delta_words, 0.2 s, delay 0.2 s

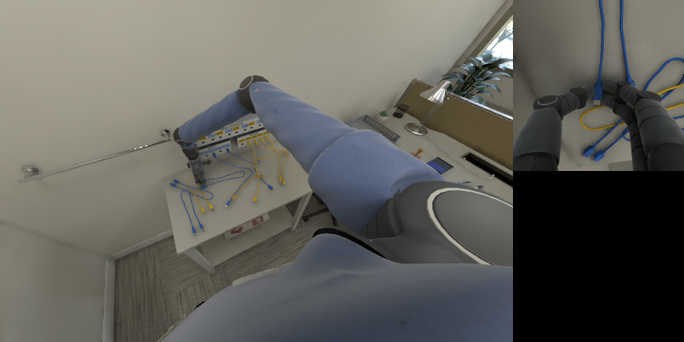R -348 888 651, 0 100 0, 16 0 -99, 12, tips 0 -19 176, 15 16 178, -15 16 178. Base. Head -27 51. Camera 910, 0 78 63, 100 0 0

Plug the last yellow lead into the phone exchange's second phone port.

R up 5 near 1 tipaway 0 close 12t500516493i500488496m500488496 B500500500
